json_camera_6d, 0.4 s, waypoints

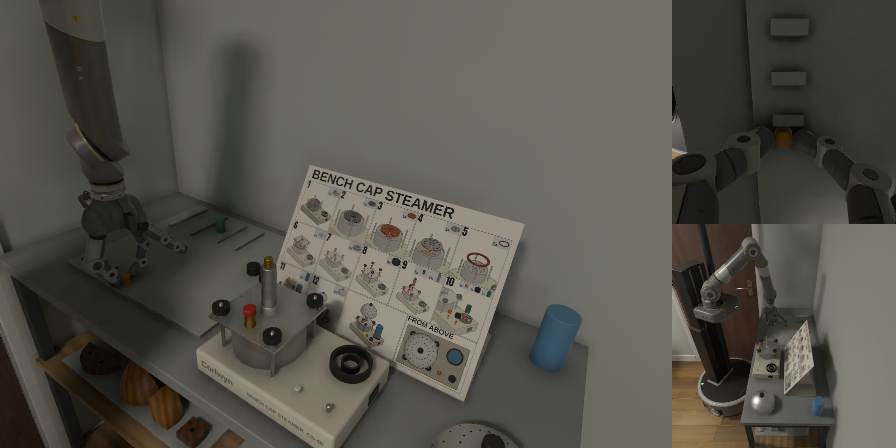R -446 99 863, -7 89 46, 55 -35 76, 17, tips 0 -22 176, 30 124 157, 0 19 178, -30 122 159. Base. Camera 1342, 7 -89 -45
{"arm": {"position": [-0.446, 0.099, 0.863], "rotation": [-0.832, -0.306, 0.463, 0.551, -0.346, 0.760], "gripper": 0.017, "thumb": [0.000, -0.022, 0.176], "index": [0.030, 0.124, 0.157], "middle": [0.000, 0.019, 0.178], "ring": [-0.030, 0.122, 0.159]}, "base": [0.000, 0.000, 0.000]}

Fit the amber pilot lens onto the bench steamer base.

{"arm": {"position": [-0.446, 0.099, 0.863], "rotation": [-0.832, -0.306, 0.464, 0.551, -0.346, 0.760], "gripper": 0.000, "thumb": [0.000, -0.004, 0.169], "index": [0.030, 0.118, 0.162], "middle": [0.000, -0.007, 0.167], "ring": [-0.030, 0.119, 0.162]}, "base": [0.000, 0.000, 0.000]}
